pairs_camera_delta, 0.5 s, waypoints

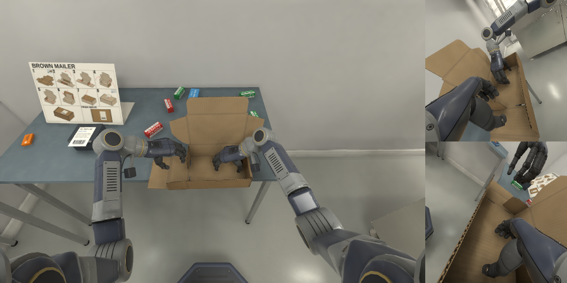R 64 118 782, -1 64 77, -99 -12 8, 77, tips 16 0 124, 21 92 125, 5 91 124, -12 92 122, -28 94 107. L -142 81 678, 21 56 80, -90 44 -7, 45, tips 15 -16 125, 21 -77 125, 4 -77 125, -12 -78 122, -27 -80 110. Base. Head 0 50. Camera 691, 0 -64 -77

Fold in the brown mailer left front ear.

R: position x=+1 y=+11 z=+9 rotation rx=-0.4 ry=-0.1 rz=-0.1 grip=-15 thumb thumb_x=-1 thumb_y=+4 thumb_z=+1 index index_x=+0 index_y=-2 index_z=+0 middle middle_x=-1 middle_y=+0 middle_z=+1 ring ring_x=+0 ring_y=+0 ring_z=-1 little little_x=+0 little_y=+0 little_z=+0 | L: position x=+7 y=+48 z=-15 rotation rx=-1.6 ry=-19.5 rz=-19.8 grip=+1 thumb thumb_x=+0 thumb_y=+0 thumb_z=-1 index index_x=+0 index_y=+0 index_z=+0 middle middle_x=+0 middle_y=-1 middle_z=+0 ring ring_x=+0 ring_y=+0 ring_z=+0 little little_x=+0 little_y=+0 little_z=+0 | base forward=+0 left=+0 turn_left=+0.0
